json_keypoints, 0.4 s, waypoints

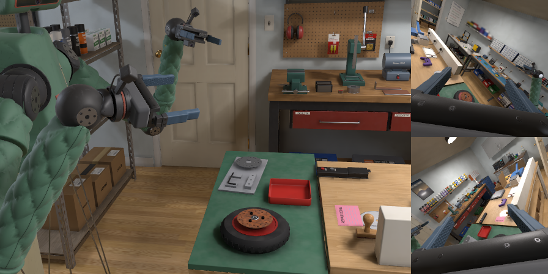R 554 -552 554, 88 47 -7, 41 -82 -40, 110. L 641 157 557, 50 -86 -7, -82 -50 28, 110. Base. Camera 573 -1436 809, 3 93 -37, 100 -5 -4
{"right": {"points": [448.9, -608.5, 563.2, 528.0, -498.6, 580.4, 580.7, -605.3, 528.1]}, "left": {"points": [580.8, 259.9, 565.5, 588.0, 124.0, 574.9, 694.4, 189.3, 538.5]}, "base": [0.0, 0.0, 0.000]}

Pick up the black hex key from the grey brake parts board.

{"right": {"points": [438.5, -613.9, 564.4, 517.5, -504.2, 582.7, 570.6, -610.7, 530.3]}, "left": {"points": [570.5, 254.6, 571.1, 577.8, 118.6, 580.2, 684.3, 184.0, 544.5]}, "base": [-36.7, -0.4, -0.129]}
